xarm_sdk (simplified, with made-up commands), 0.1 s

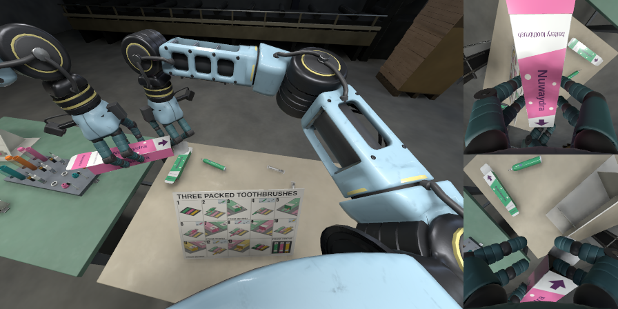R 489 24 1241, -4 7 -100, -87 -49 0, 33, tips 19 -25 110, 19 25 109, -19 25 109, -19 -25 109. L 451 121 1268, -6 -17 -98, 100 -3 -5, 46, tips 19 31 131, 19 -31 131, -19 -30 130, -19 32 131. Base. Head -20 50. Camera 127 -25 1566, 60 -22 -77, -34 -94 0
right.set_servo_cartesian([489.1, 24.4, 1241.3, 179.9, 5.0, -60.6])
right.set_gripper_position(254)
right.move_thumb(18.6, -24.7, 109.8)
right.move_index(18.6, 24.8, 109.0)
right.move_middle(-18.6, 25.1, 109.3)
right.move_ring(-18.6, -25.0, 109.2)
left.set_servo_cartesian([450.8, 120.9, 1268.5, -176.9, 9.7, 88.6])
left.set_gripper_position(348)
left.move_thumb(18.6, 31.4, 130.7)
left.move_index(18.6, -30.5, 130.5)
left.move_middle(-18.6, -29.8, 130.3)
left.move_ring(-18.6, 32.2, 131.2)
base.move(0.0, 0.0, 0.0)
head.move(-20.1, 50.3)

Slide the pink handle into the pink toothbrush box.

right.set_servo_cartesian([487.2, 4.4, 1239.7, 179.8, 4.9, -63.6])
right.set_gripper_position(244)
right.move_thumb(18.5, -23.7, 108.8)
right.move_index(18.6, 22.8, 108.0)
right.move_middle(-18.6, 23.1, 108.4)
right.move_ring(-18.6, -22.9, 108.2)
left.set_servo_cartesian([450.8, 120.9, 1268.6, -176.9, 9.6, 88.6])
left.set_gripper_position(236)
left.move_thumb(18.6, 21.8, 128.7)
left.move_index(18.6, -16.5, 127.1)
left.move_middle(-18.6, -15.9, 126.8)
left.move_ring(-18.6, 18.3, 128.2)
base.move(0.0, 0.1, 0.0)
head.move(-20.0, 50.2)
